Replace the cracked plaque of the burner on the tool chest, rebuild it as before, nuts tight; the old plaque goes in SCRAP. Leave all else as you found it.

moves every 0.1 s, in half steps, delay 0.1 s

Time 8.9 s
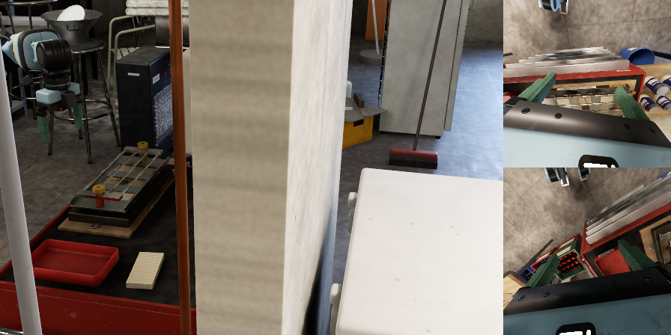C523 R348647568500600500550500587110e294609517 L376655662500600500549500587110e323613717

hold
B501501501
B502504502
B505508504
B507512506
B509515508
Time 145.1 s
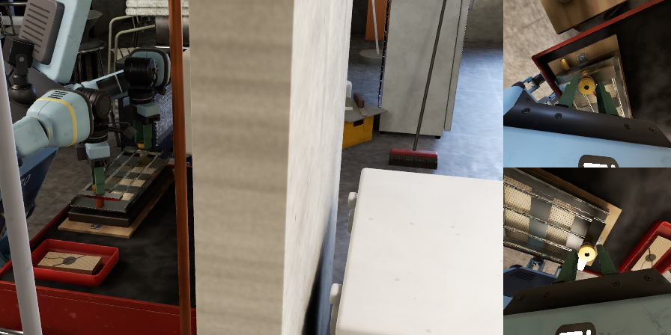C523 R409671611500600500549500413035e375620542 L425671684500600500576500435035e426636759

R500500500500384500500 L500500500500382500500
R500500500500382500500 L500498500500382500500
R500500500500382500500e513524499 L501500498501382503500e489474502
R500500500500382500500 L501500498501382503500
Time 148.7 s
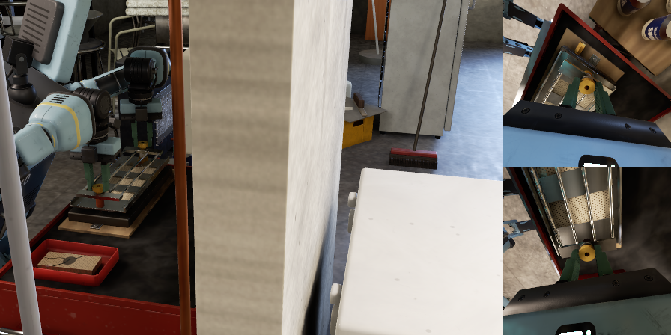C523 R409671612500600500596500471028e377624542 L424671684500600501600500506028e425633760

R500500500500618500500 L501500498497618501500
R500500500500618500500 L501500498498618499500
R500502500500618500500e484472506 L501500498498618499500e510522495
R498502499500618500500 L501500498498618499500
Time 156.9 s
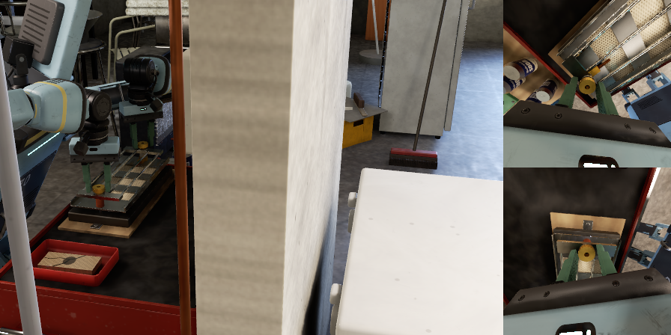C523 R409672611500600500401500488035e366603549 L424671684500600500411500455035e430648754

R501498498500406500500 L502500501500406500500
R501500498500386500500 L500500500500386500500
R502500501500384500500e517532485 L500500500499382502500e491476511
R502500501500382500500 L500500500501382503500
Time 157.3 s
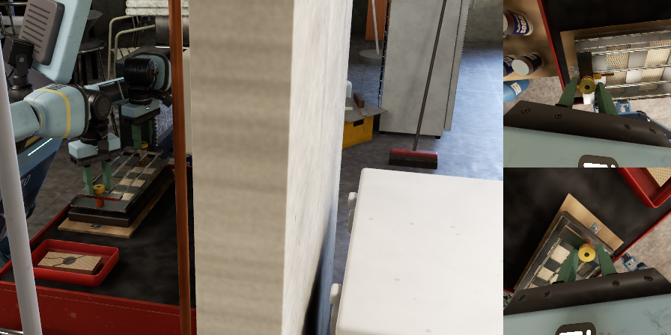C523 R409671611500600500430500428035e370610545 L424671684500600500458500409035e429644756

R500498500500382500500e515528488 L500500500502382501500
R500500500500382500500 L500500500502382501500
R500500500500382500500 L500500500500382500500e489474510
R500502500500382500500e513528494 L500500500500382500500
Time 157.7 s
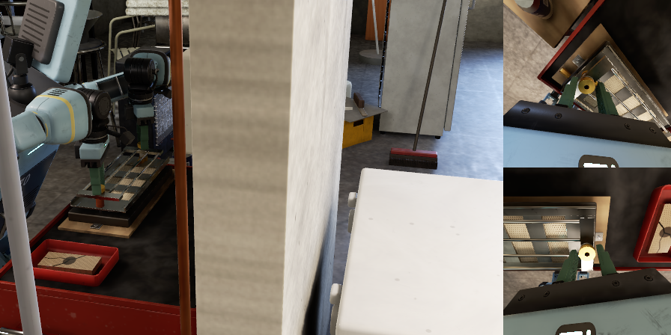C523 R409671611500600500512500401035e373616543 L425671684500600500545500411035e427639758

R500500500500384500500 L500500500502382501500
R500500500500384500500 L498500499502382501500
R500500500500382500500e512526496 L500500500500384500500e490478505
R500500500500382500500 L500500500500384500500
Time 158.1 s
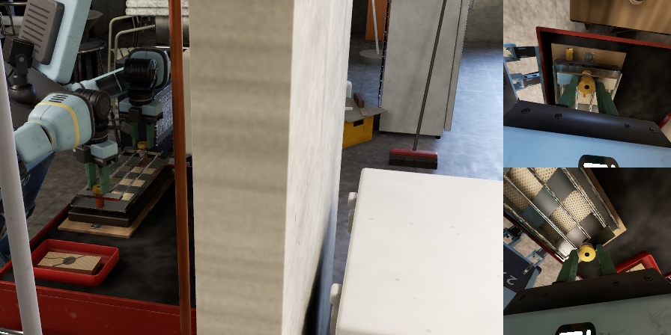C523 R409671611500600500584500446035e377623542 L424671684500600500598500479035e425634759

R500500500500382500500e511524498 L500500500502382501500
R500500500500382500500 L500500500501382503500
R500500500498382499500 L500500500500382500500e487474506
R500500500500384500500 L500500500500382500500
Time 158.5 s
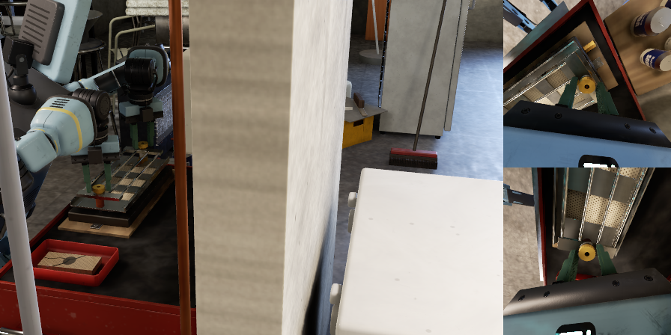C523 R409671611500600500595500532035e379628541 L425672684499600500578500563035e423630760

R500500500500384500500e510522499 L498498499502384501500
R500502500500382500500 L498500499502384501500
R500502500498382499500 L500500500500382500500e486474503
R500500500498382499500 L500500500500382500500
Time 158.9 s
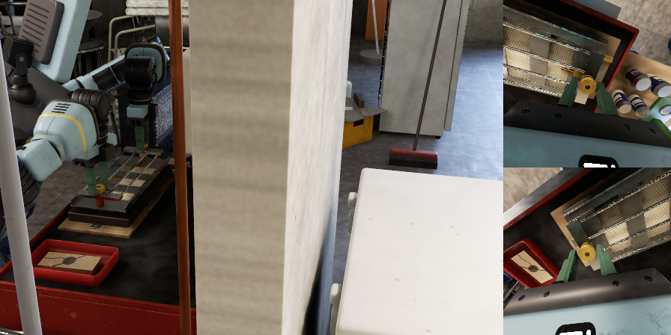C523 R409671611500600500535500594035e382634541 L424672684500600501501499600035e421624761

R500498500500382500500e509520504 L500498500500382500500e484474502
R500500500500382500500 L500500500501382503500
R500500500498390499480 L498500499501390503480
R500500500498432499500 L500500500500432500500e489482498
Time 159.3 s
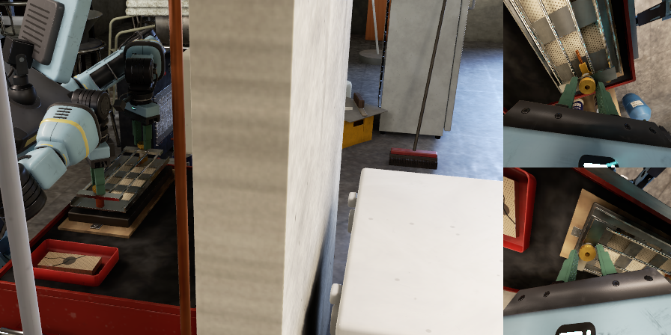C523 R409671611500600500449500586035e384639542 L425671684499600500423499564035e418619761

R500500500500476500500
hold
R501502498500508500500e492484497 L500500500500508500500
R500502500500548500500e483460494 L500500500500548500500e519532500
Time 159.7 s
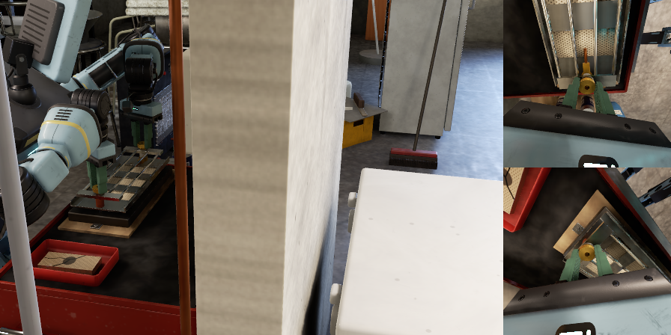C523 R409671612500600500435500576028e385640542 L424671684499600500413499549028e416617761

R500502500500592500500 L500500500498592499500
R500502500502612501500e485468497 L502500501498612499500
R500502500502616501500 L503500499498614499500
R500502500502612501500 L503500499498610499500e510520499
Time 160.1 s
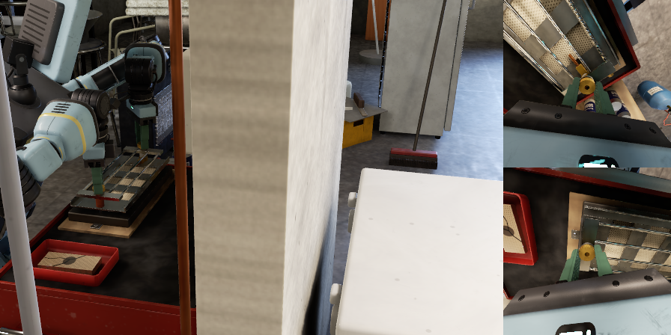C523 R409671611500600500495500600028e382634542 L424671684499600501462499592028e420623761

R500502500502608501500 L503500499497606498500e503510502
R500502500502608501500 L503500499497608498500
R500502500502612501500e487474499 L503500499498614499500e507518500
R500502500502616501500 L503500499498616499500
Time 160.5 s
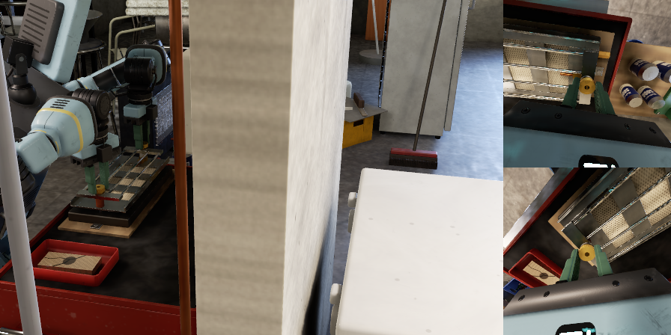C523 R409671611500600500570500571027e380629541 L424671684500600501542499591028e422627761

R500502500500614500500 L503500499497614501500
R500502500500610500500 L501500498497610501500e508522498
R500502500500604500500 L501500498498604499500
R500502500500604500500 L501500498498604499500e507516497
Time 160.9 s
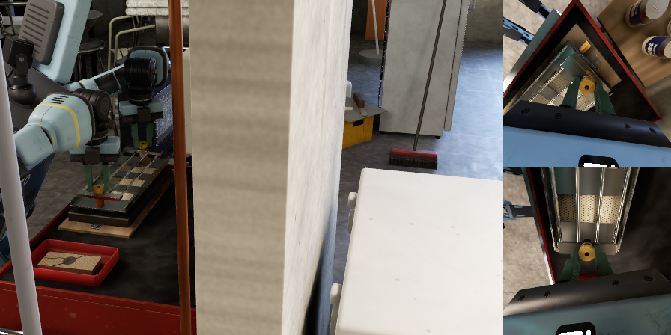C523 R409671611500600500599500485027e377623542 L424671684500600501598500520028e424633760

R500502500500610500500 L501500498498610499500
R500502500500614500500 L501502498498614499500
R500502500500616500500e487474506 L501502498498616499500e509522494
R500502500500606500500 L501502498498606499500e503508499
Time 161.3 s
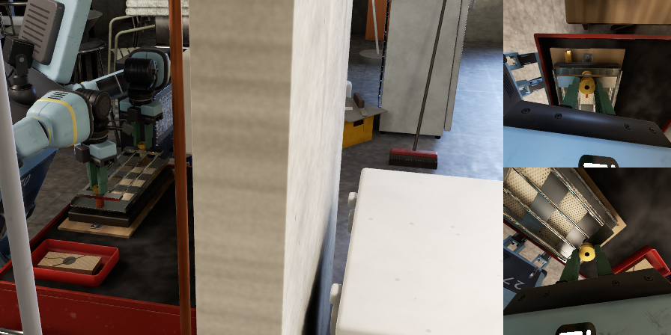C523 R409671611500600500563500422027e375620542 L424671684500600501586501449028e426636759

R500502500500588500500e497494501 L501502498498588499500e499500502
R500502500500576500500e508516495 L501502498498576499500e494490506
R500502500500572500500 L500500500498572499500
R500502500500566500500 L500500500497566501500e500504500
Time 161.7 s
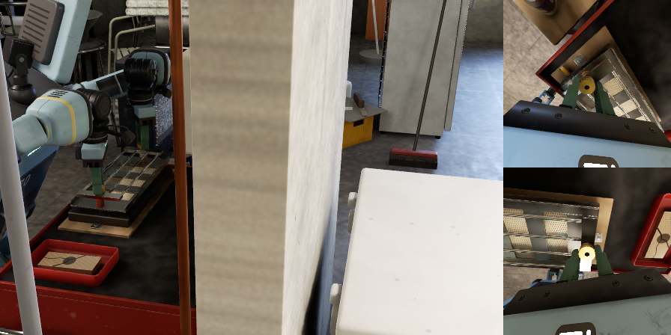C523 R409671611500600500496500400027e374618543 L425672684500600501531501405028e426636759

R500502500500556500500 L500500500497556501500
R500502500501548498500e505512496 L500500500498550499500
R500502500501546498500 L500500500498548499500e496492502
R500502500502546501500 L500500500498546499500e492484509
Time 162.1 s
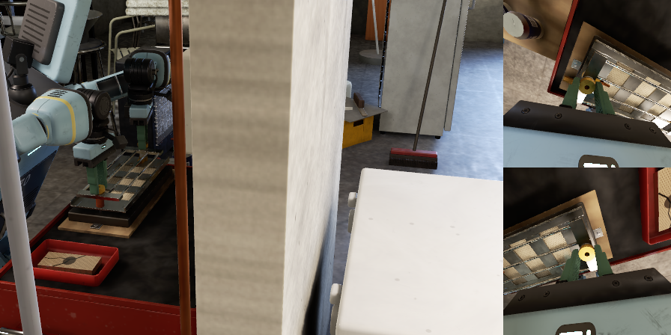C523 R409671611500600500462500407027e374617543 L425672684500600501495501400028e427638759

R500502500502546501500 L500500500500546500500
R500502500500536500500 L500500500499536502500
R500502500500518500500 L500500500499518502500
hold
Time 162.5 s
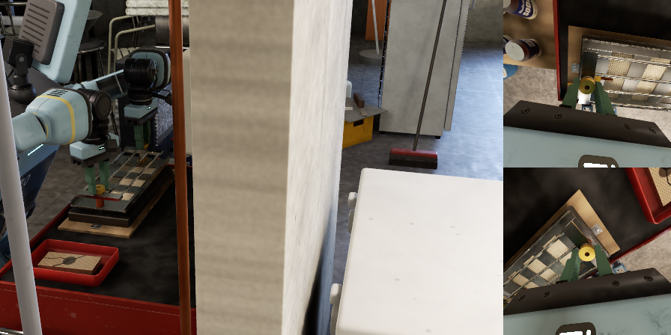C523 R409671611500600500437500422027e373616543 L425672684500600500467500406028e426637759

hold
R500502500500518500500e508516495 L500500500500520500500
R500502500500538500500 L500500500500538500500
R500502500500546500500 L500500500498546499500
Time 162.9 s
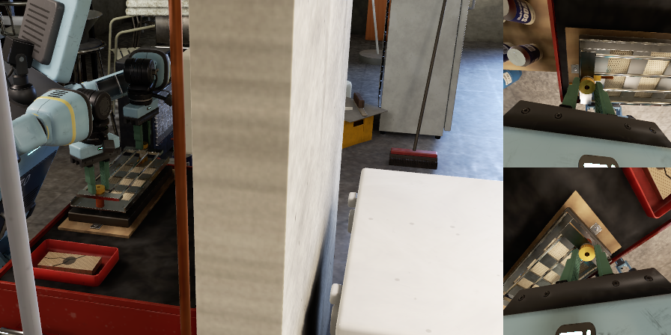C523 R409671611500600500430500429027e374617543 L425672684500600501458500409028e426637759

R500502500500546500500 L500500500498546499500e497496505
R500502500500546500500 L500500500500546500500e493482507
R500502500500548500500 L500500500500548500500
R500502500500548500500 L500500500500548500500
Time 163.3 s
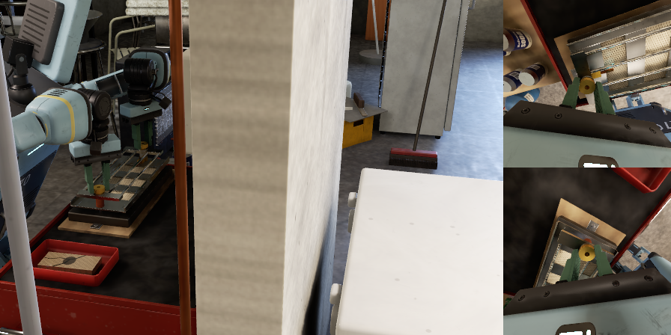C523 R409671611500600500410500457027e373616543 L425672684500600500430500429028e426636759

R500502500500544500500 L501500503500544500500
R500502500500526500500 L501500503500528500500
R500502500500510500500
hold
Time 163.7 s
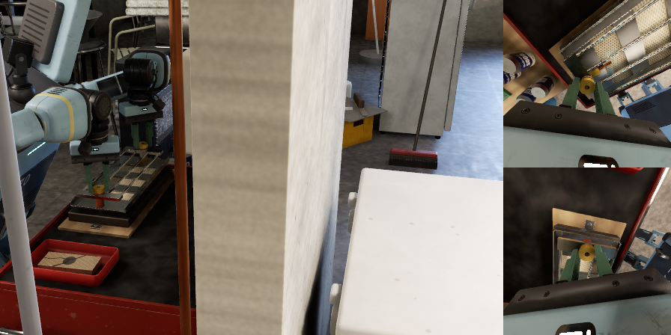C523 R409671611500600500402500480027e373614544 L424672684500600500414500448028e427638759

hold
L500500500500500500500
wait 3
R500502500500500500518 L500500500500500500518
hold
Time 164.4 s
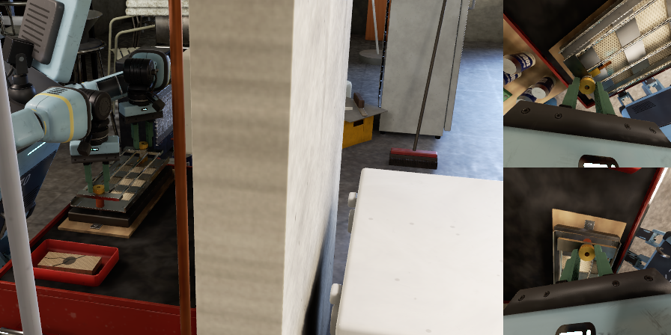C523 R409671611500600500402500481027e372614544 L424672684500600500414500449028e427638758

hold
hold
hold
hold
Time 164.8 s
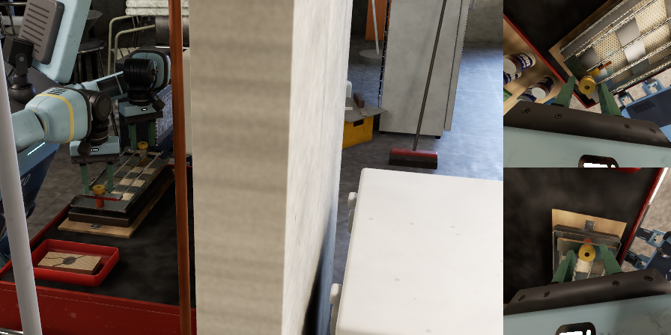C523 R409672611500600500402500481045e372614544 L424672684500600500414500449046e427638758

R500492500 L500492500
R500472500e501504498 L501472503
R499450497e499504497 L501450506e492466502
R495432490 L500432512e480448509
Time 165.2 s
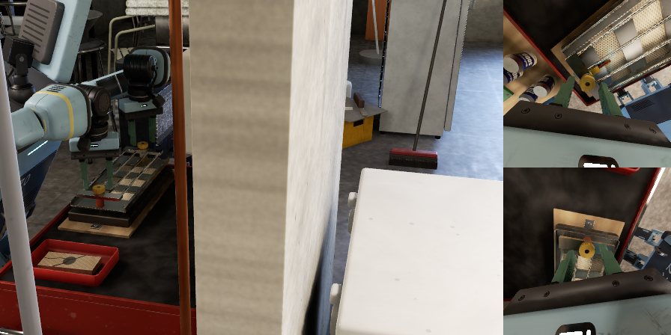C523 R409666611500600500402500481045e372615543 L425666684500600500414500449046e426634758

R490422479 L498422522e478452512
R483422468 L497422538e477468521
R480430461 L499432545e476478525
R484446466 L499448538500502500500e480482520
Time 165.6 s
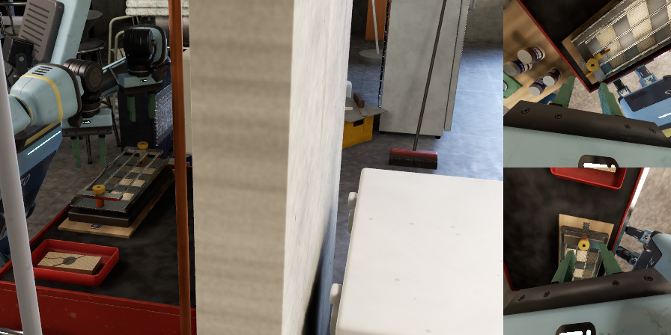C523 R406651606500600500402500481045e368611542 L424651690500600500414500448046e422627761

R489466476 L501464524
R495486490 L500484512
L501498503
hold
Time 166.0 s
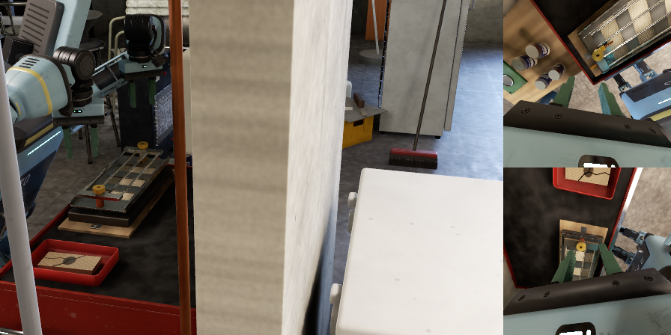C523 R404645602500600501402500481045e363610540 L424644695500600500414500449046e419625764

hold
R500500500 L500500500
hold
hold
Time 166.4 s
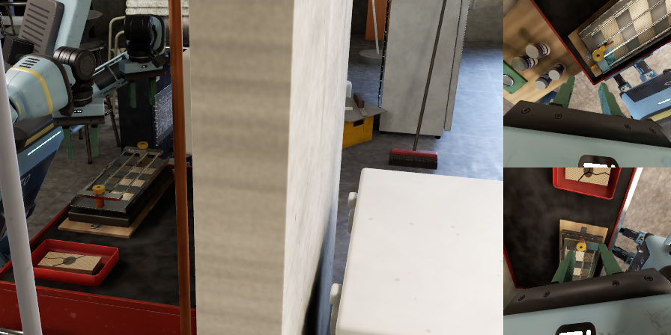C523 R404645602500600500402500481045e363610540 L424645695500600500414500449046e419625764

hold
hold
hold
hold
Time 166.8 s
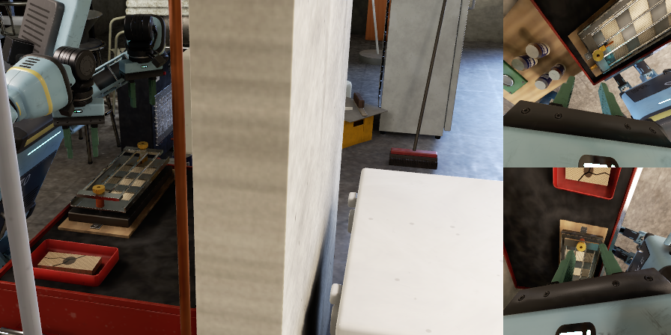C523 R404645602500600500402500481045e363610540 L424645695500600500414500449046e419625764

done
